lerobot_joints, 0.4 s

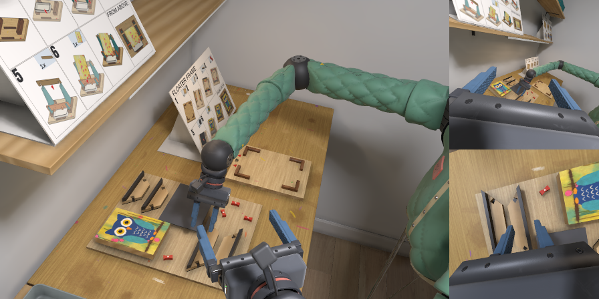R joints 82 25 -95 102 -93 59 -15, 722 124 90, 0 41 -91, 100 0 0, 42. L joints 24 40 37 123 -72 85 -14, 568 485 507, 56 -83 -7, -82 -56 6, 110. Torso joints 672. Base. Camera 504 957 1008, 17 -78 -60, -95 -28 10
{"right_j1.pos": 82.2, "right_j2.pos": 25.4, "right_j3.pos": -95.0, "right_j4.pos": 102.0, "right_j5.pos": -93.1, "right_j6.pos": 59.3, "right_j7.pos": -14.5, "right_grip.pos": 38, "left_j1.pos": 23.5, "left_j2.pos": 39.7, "left_j3.pos": 36.6, "left_j4.pos": 122.9, "left_j5.pos": -71.7, "left_j6.pos": 85.1, "left_j7.pos": -13.9, "left_grip.pos": 100, "t1.pos": 671.7, "forward.pos": 0.0, "left.pos": 0.0, "turn_left.pos": 0.0}

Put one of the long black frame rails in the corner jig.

{"right_j1.pos": 81.6, "right_j2.pos": 25.3, "right_j3.pos": -95.3, "right_j4.pos": 101.6, "right_j5.pos": -93.5, "right_j6.pos": 59.0, "right_j7.pos": -14.7, "right_grip.pos": 38, "left_j1.pos": 23.5, "left_j2.pos": 39.7, "left_j3.pos": 36.7, "left_j4.pos": 122.9, "left_j5.pos": -71.7, "left_j6.pos": 85.1, "left_j7.pos": -13.9, "left_grip.pos": 100, "t1.pos": 671.8, "forward.pos": 0.0, "left.pos": 0.0, "turn_left.pos": 0.0}
